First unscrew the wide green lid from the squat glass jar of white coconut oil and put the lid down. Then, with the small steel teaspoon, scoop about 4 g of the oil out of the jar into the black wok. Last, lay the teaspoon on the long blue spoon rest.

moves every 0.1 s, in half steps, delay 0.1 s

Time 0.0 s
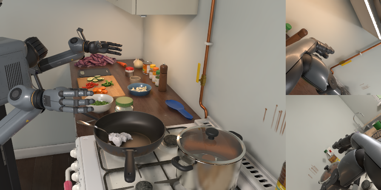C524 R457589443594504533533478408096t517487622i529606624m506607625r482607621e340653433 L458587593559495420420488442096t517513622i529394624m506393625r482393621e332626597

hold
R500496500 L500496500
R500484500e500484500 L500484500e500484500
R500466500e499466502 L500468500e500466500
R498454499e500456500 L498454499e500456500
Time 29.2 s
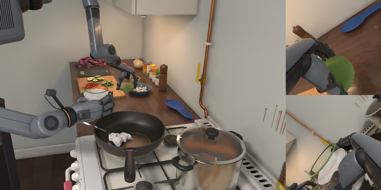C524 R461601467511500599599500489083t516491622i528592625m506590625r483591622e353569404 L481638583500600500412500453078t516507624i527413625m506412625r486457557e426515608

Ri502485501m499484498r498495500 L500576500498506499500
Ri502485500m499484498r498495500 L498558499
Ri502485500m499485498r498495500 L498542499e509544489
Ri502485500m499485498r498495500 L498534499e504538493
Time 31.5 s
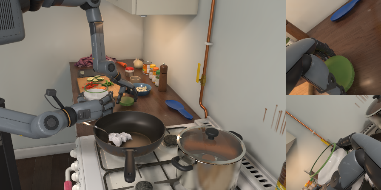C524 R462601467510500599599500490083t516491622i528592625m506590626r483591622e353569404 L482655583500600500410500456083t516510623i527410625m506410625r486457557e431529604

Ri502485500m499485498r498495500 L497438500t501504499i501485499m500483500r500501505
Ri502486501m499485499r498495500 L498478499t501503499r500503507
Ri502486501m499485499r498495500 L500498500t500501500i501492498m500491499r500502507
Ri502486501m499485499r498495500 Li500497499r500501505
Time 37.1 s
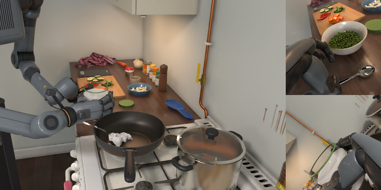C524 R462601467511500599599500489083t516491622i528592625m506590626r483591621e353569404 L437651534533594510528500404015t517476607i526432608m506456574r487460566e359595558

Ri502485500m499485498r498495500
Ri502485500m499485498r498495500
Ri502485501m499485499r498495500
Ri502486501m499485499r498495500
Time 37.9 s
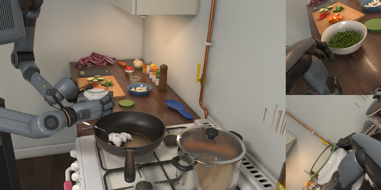C524 R461601467510500599599500490083t516491622i528592625m506590625r483591621e353569404 L436651534534594509526499404017t517477608i526431609m506456575r487459567e358595559

Ri502486501m499485499r498495500 L473522464502530488500
Ri502486501m499485499r498495500 L478524464502530488500
Ri502486501m499485499r498495500 L495524462501530490500
Ri502485501m499485498r498495500 L511524462499528489500
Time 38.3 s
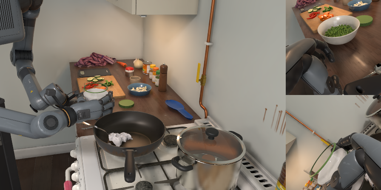C524 R461601467510500599599500490083t516491622i528592625m506590625r483591621e353569404 L432656526542591502506500400017t517477608i526431609m506456575r487459567e356594563

Ri502485501m499485498r498495501 L521526465499524492500
Ri502485500m499485498r498495501 L521524475499518494500
Ri502485500m499485498r498495500 L517520489
Ri502485501m499485499r498496500 L513516500498504499500e519504503
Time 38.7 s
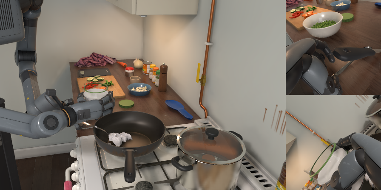C524 R461601467511500599599500489083t516491622i528592625m506590625r483591622e353569404 L436661518548588494488500401017t517477608i526431609m506456575r487459567e360595564

Ri502486501m499485499r498496500 L513516503
Ri502485501m499485499r498496500 L510514503500500500500
Ri501485500m499485498r498496500 L506506502
Ri501485500m499485498r498496500
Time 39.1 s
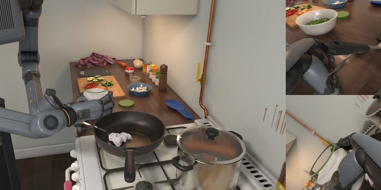C524 R461601467511500599599500489083t516491622i528592625m506590626r483591622e353569404 L439664518548587493486500401017t518477607i526431609m506456575r487459567e363595564

Ri502485501m499485498r498495500
Ri502486501m499485499r498495500 Lt499501501
Ri502485501m499485499r498495500 L502504504
Ri501485500m499485498r498495500 L502502507
Ri501485500m499485498r498495500 L503500513502502501500
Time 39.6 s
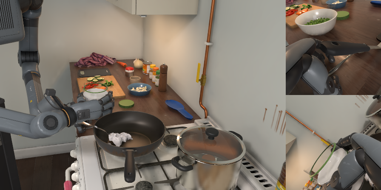C524 R461601467511500599599500489083t516491622i528592625m506590626r483591622e353569404 L439664518548587493486499401017t518477607i526431609m506456575r487459567e363595564

Ri501485501m499485498r498495500 L500500521
Ri502486501m499485499r498495500 L498500527500502500500
Ri502485501m499485499r498495500 L495500527500502500500
Ri501485500m499485498r498495500 L495500527502502501500t499500500
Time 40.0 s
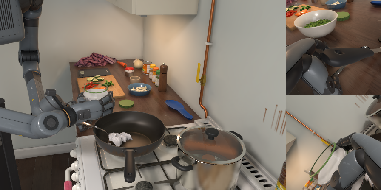C524 R461601467510500599599500490083t516491622i528592625m506590625r483591622e353569404 L439664522548588492485499401018t517478608i526431609m506456575r487459567e362595567

Ri501485500m499485498r498495500 L497502526502504501500
Ri501485500m499485498r498495500 L498502524
Ri502486501m499485499r498495500 L499500526500502503500
Ri502486501m499485499r498495500 L502500520
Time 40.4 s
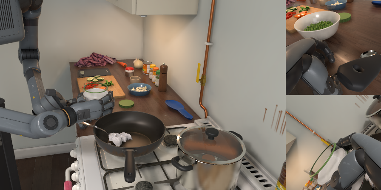C524 R461601467510500599599500490083t516491622i528592625m506590625r483591622e353569404 L439664527547588491482500402018t517478608i526431609m506456575r487459567e361593572

Ri502485501m499485498r498495500 L507502504502502501500
Ri501485501m499485498r498495500 L516502490
Ri501485501m499485498r498495500 L526502488
Ri501485500m499485498r498495500 L528500492
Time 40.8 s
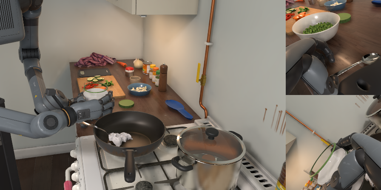C524 R461601467510500599599500490083t516491622i528592625m506590625r483591622e353569404 L440664529545589491481500402017t517477607i526431609m506456575r487459567e361593572

Ri501485500m499485498r498495500 L517500496
Ri501485500m499485498r498495500
Ri502486501m499485499r498495500 Lt501500501
Ri502486501m499485499r498495500
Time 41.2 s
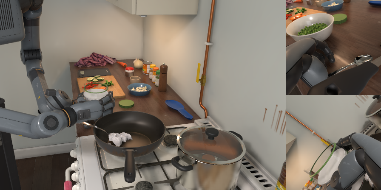C524 R461601467511500599599500489083t516491622i528592625m506590625r483591622e353569404 L444664528545589491481500402017t517477607i526431609m506456575r487459567e364594571

Ri502485501m499485499r498495500 L499500502500498500500
Ri501485501m499485498r498495500 L496500502501492506500e505502494
Ri501485500m499485498r498495500 L493500502502490510500
Ri501485500m499485498r498495500
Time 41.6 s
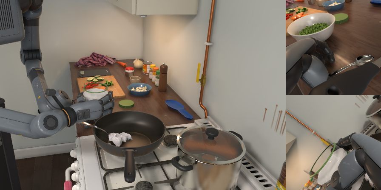C524 R461601467511500599599500489083t516491622i528592625m506590626r483591622e353569404 L443664528544589492484500401017t518477608i526431609m506456575r487459567e364594570

Ri501485500m499485498r498495500 L496502502t499501500
Ri502486501m499485499r498495500
Ri502486501m499485499r498495500 Lt499496500i500504500
Ri502485501m499485499r498495500 Lt499495500i499505500
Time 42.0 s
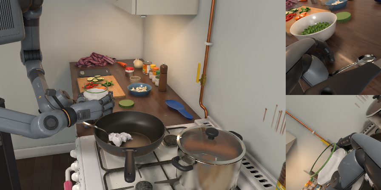C524 R461601467510500599599500490083t516491622i528592625m506590625r483591622e353569404 L443664528542591494486500401017t518477608i526431609m506456575r487459567e364595569

Ri501485501m499485498r498495500
Ri501485501m499485498r498495500 Li499505500
Ri501485500m499485498r498495500 Li500505500
Ri501485500m499485498r498495500 Lt500498500i500505500
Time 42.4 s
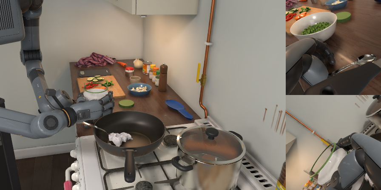C524 R461601467511500599599500489083t516491622i528592625m506590625r483591621e353569404 L443664528542591494486500401011t518473608i526436609m506456575r487459567e364595569

Ri501485500m499485498r498495500 Lt499497500i499505500
Ri502486501m499485499r498495500 Lt499496500i499505500
Ri502486501m499485499r498495500 Lt499496500i499505500
Ri502485501m499485499r498495500 Li500505500
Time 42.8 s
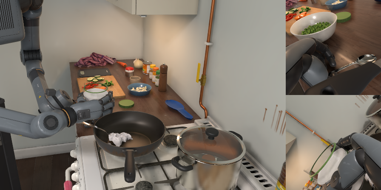C524 R461601467510500599599500490083t516491622i528592625m506590625r483591621e353569404 L443664528542591494486500401005t518470608i525443609m506456575r487459567e364595569

Ri501485501m499485498r498495500 Lt500496500i500505500
Ri501485500m499485498r498495500 Lt500496500
Ri501485500m499485498r498495500 Lt500496500i500501500
Ri501485500m499485498r498495500 Lt500499499i500502498m500500499
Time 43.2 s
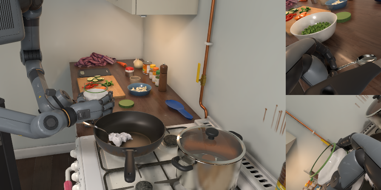C524 R461601467510500599599500490083t516491622i528592625m506590625r483591621e353569404 L443664528542591494486500401000t518467608i524448609m506456575r487459567e364595569

Ri502486501m499485499r498495500 Lt500497498i500504497m500500497r500500497
Ri502486501m499485499r498495500
Ri502485501m499485499r498495500 Lt500496499i500505498m500500497r500500497
Ri501485501m499485498r498495500 Lm500500497r500500497
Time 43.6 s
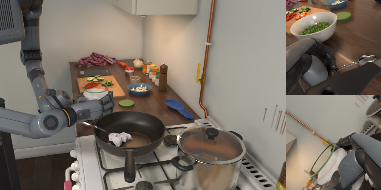C524 R461601467510500599599500490083t516491622i528592625m506590626r483591621e353569404 L443664528542591494486500401000t518467607i524448608m506456572r487459564e364595569

Ri501485501m499485498r498495500 Lm500500497r500500497
Ri501485500m499485498r498495500 Li500504498m500500497r500500497
Ri501485500m499485498r498495500
Ri501485500m499485498r498495500 L500500500m500500497r500499498
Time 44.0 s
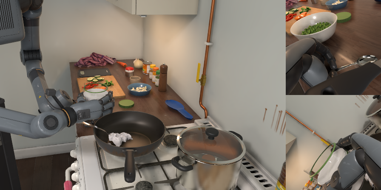C524 R461601467510500599599500490083t516491622i528592625m506590625r483591621e353569404 L443664528542591494486500401000t517467607i524449609m506456568r487459560e364595569

Ri502486501m499485499r498495500 L498494499
Ri502486501m499485499r498495500 L497488500i500503498m500500498r500499498
Ri501485501m499485499r498495500 L496484499t501498499i500502499r500499500
Ri501485501m499485498r498495500 L494480501m500500501r500500501
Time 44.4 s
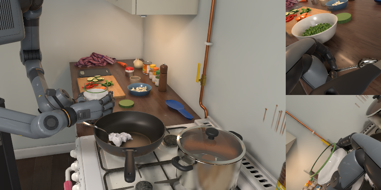C524 R461601467510500599599500490083t516491622i528592625m506590626r483591621e353569404 L442663528542591494486500401000t517466608i524450608m506456566r487458559e364595569

Ri501485500m499485498r498495500 L490478502i500501500m500500502
Ri501485500m499485498r498495500 L491482505r500501502
Ri501485500m499485498r498495500 Lt500497499i500502499m500500502
Ri502486501m499485499r498495500
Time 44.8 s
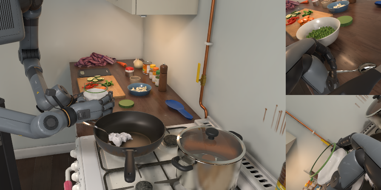C524 R461601467510500599599500490083t516491622i528592625m506590625r483591621e353569404 L441659529542591494486500401000t518465607i524450608m506456567r487459560e361594571

Ri502486501m499485499r498495500 Li500502499
Ri501485501m499485499r498495500
Ri501485501m499485498r498495500
Ri501485500m499485498r498495500 L497498500
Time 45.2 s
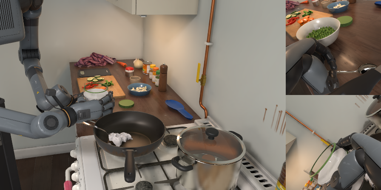C524 R461601467510500599599500490083t516491622i528592625m506590626r483591621e353569404 L441659529542591494486500401000t517464607i524451609m506456569r487459561e361594571

Ri501485500m499485498r498495500 L490502502499488502500
Ri501485500m499485498r498495500 L485504506500472503500
Ri502486501m499485499r498495500 L484506507500464503500
Ri502486501m499485499r498495500 L484508507500466503500
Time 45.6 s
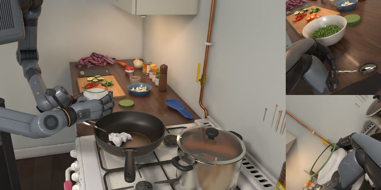C524 R461601467510500599599500490083t516491622i528592625m506590625r483591621e353569404 L439659530541591500499500400000t517464607i524451609m506456569r487459561e360594567

Ri501485501m499485499r498495500 L486512504500474503500
Ri501485501m499485498r498495500 L492514504502484501500
Ri501485501m499485498r498495500 L497514503500490500500t500498500
Ri501485500m499485498r498495500 L500514503499492502500
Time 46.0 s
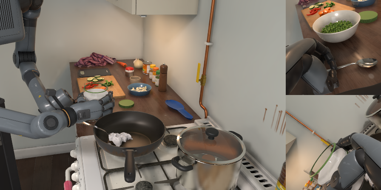C524 R461601467510500599599500490083t516491622i528592625m506590625r483591621e353569404 L437662531539592507516500401000t517464607i524451608m506456569r487459561e360595560

Ri501485500m499485498r498495500 L499510502t500501500i500497500m500500501r500500501
Ri501485500m499485498r498495500 Lt500507500i501488501m500501504r500501504
Ri502486501m499485499r498495501 L497502500500500500500t500512501i501482501m500500505r500501505
Ri502486501m499485499r498495501 Lt500512502i501484501m500500505r500500504
